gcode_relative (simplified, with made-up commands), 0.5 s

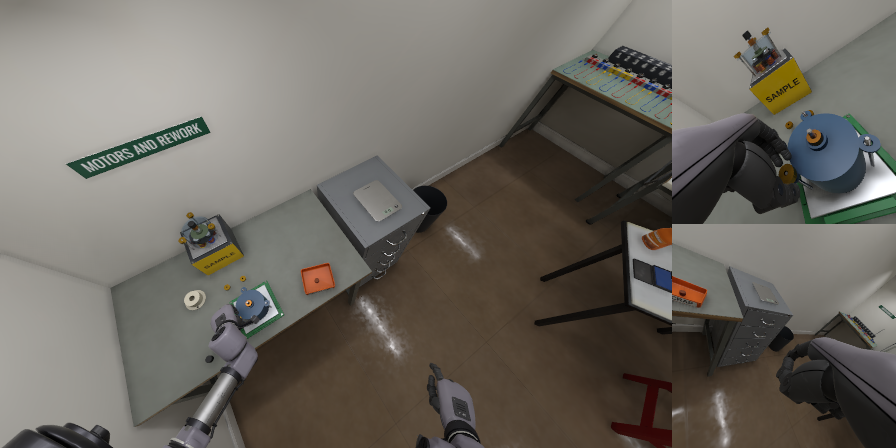R 231 -251 246, 0 -1 -100, 100 0 0, 0, tips 32 78 94, 26 110 121, 5 41 64, -11 37 59, -27 36 54. L 236 398 106, 0 -1 -100, -47 -88 1, 31, tips 15 -24 124, 23 -70 126, 5 -70 126, -11 -40 66, -27 -38 59. Base. Camera 223 21 1019, 47 15 -87, 31 -95 0

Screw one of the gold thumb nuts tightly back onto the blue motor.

T2 G91 G1 X0.1 Y1.8 Z-0.3 A-0.1 B-0.2 C55.8 S31.2
